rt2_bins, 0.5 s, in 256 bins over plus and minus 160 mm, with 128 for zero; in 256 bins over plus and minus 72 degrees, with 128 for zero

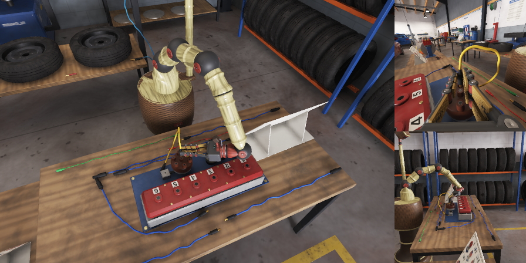R 559 -111 175, -55 -81 -20, -83 56 -3, 14. Base. Camera 1164 -356 1059, -59 30 -75, 45 90 1

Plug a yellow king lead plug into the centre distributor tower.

0 130 127 119 128 128 128 254 128 128 128
